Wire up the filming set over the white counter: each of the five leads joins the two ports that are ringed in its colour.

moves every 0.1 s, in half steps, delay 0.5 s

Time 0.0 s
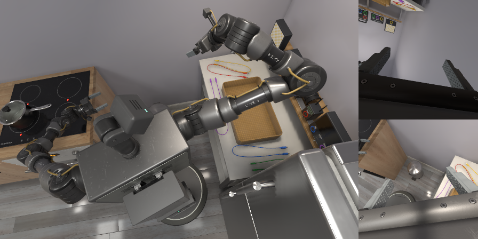C564 R504649408452575546567497574110e585625344 L356741404581511558441512580110e307703302

hold
R495520504495498501500 L495490497497494493500
R486550512488496504500 L488476493494484482500
R476582520480492506500 L481462489491476473500
R470604526474490508500 L477454488487470467500
R467616524473490509500 L473450486487468464500
R465620519472492511500 L472452485488466462500
R463616510474494512500 L472454485490466463500
R464618506473496514500 L472460485488466462500
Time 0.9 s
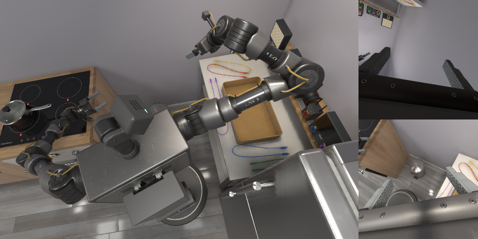C564 R502655409450576541566502576110e586628347 L355739403577507563437518576110e306704299

R461616502473498514500 L472466485488466462500
R460616497473500514500 L471474482488466462500
R460616492475502515500 L469482481490466463500
R460616489476504516500 L471488482488468462500
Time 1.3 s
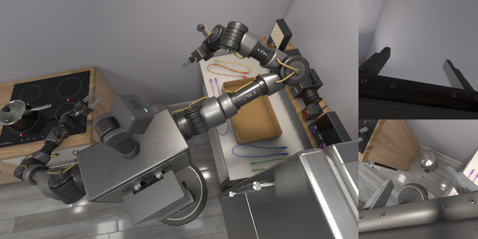C564 R495681414442578521559523577110e586646366 L349728400560496580429543556110e304710282

R461616488477506514500 L471494482488468462500
R460616485477510514500 L471498482487468464500
R461616483478512513500 L471504482487466464500
R464614483479514511500 L471504482489466465500
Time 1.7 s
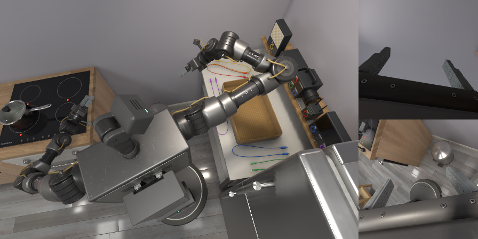C564 R488701414435575508556540573110e585655371 L344723397541491591431562537110e304712275

R465614481480518509500 L472506481489466465500
R466614479480520509500 L470506480487468464500
R466616479481522507500 L470508480488468462500e510514495
R469618479484524504500 L470508480488466462500
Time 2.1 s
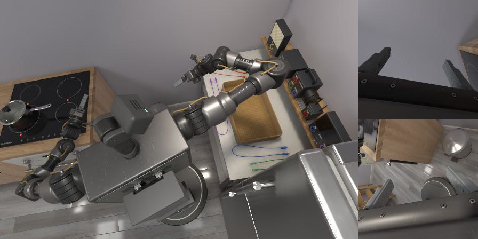C564 R479727411427568499554559561110e582665378 L337722393514493599445583514110e306717266

R470618480486524501500 L473508479487466464500
R472620476485526498500 L471508478487466464500
R474618477486528496500 L471508478487466464500
R477620477487530494500 L472510476487466464500
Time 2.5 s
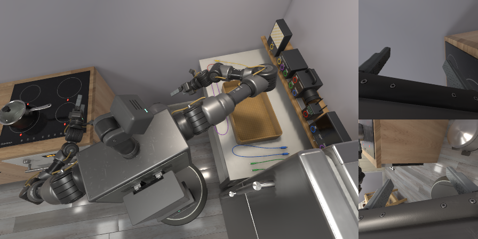C564 R473746407423564499556568547110e579676381 L332723390494499600463593499110e308720264

R481622477488530493500 L473510474487466464500
R486622477490532489500 L475510476487466464500
R490620475492534486500 L474510477487466464500
R493622473492534483500 L474508477487466464500
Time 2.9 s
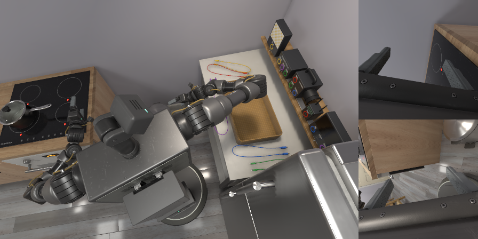C564 R466773402423564505563573527110e572698382 L326725385471514595493598483110e311724264

R499624471491536480500 L473510474487466464500e500498531
R503624472492538479500 L476510474487466464500e503500530
R508624467491540476500 L476510474487466464500e511508532
R515622464491542473500 L478512475487466464500e518514536
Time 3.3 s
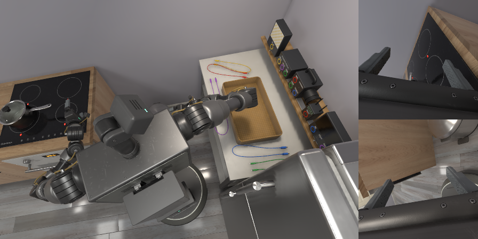C564 R463794399429568515570571510110e567712378 L322727381457529586518596477110e314727267

R524620461490544470500 L478510475489468465500e511506535
R532616454489546468500 L481508477488472469500e509504531
R540610445488546462500 L487506483492480479500e508506521
R547604437486548461500 Le505504510
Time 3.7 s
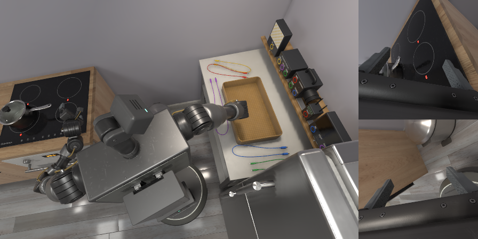C564 R463818393443578526578561488110e559729369 L317729376449547572546585476110e315728273

R551590431484548460500
R556580419483548459500 L500498500500500500500
R557566410483546459500
R559558403481544458500
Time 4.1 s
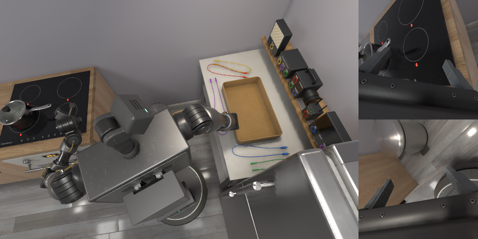C564 R468841385469589533581543460110e548744358 L313731371449564557568571482110e318731279

R559546391478542459500
R556532384478542459500
R550522387478538463500
R540514403482532468500
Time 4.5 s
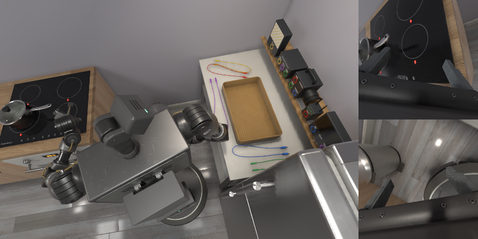C564 R478859371504596527571516432110e534754346 L313731371449566555570569483110e319731280

R528508435487520478500
R511504470493510489500
hold
R499500502
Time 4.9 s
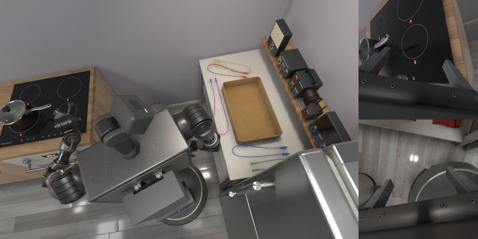C564 R490868349536593508549488414110e522759333 L313731371449566555570569483110e319731280

hold
L500500500 B500500499
B503500493
B508500483
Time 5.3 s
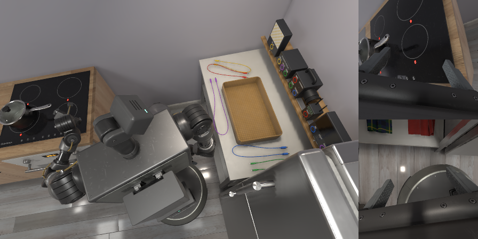C564 R494869338548588495536476410110e515760327 L313731371449566555570569483110e319731280

B514500470
L500502507 B519499458
R500500500 B524499448
B528499440
L501500503 B531498434
